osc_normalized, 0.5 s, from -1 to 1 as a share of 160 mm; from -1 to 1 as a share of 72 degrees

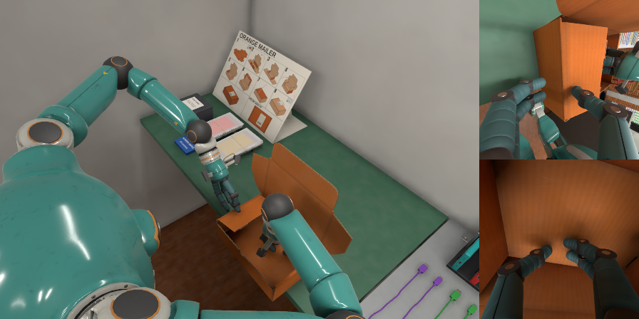R 474 -133 21, 20 4 -98, -28 96 -2, 18, tips 0 -19 145, 12 14 145, -12 18 147. L 427 28 77, 4 -66 -75, -9 -75 65, 39, tips 0 27 145, 12 -29 147, -12 -28 146. Base. Camera 84 -443 840, 43 57 -70, 81 -59 2

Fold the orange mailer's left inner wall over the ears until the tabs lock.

[0.000, 0.000, 0.000, 0.000, 0.000, 0.000, 0.65, 0.000, 0.000, 0.000, 0.000, 0.030, 0.008, 0.000, 0.000, 0.000, 0.013, -0.063, -0.119, 0.450, -0.022, 0.041, 0.34, 0.000, 0.016, 0.005, 0.000, 0.000, 0.000, 0.000, 0.000, 0.000, 0.000, 0.000, 0.000]
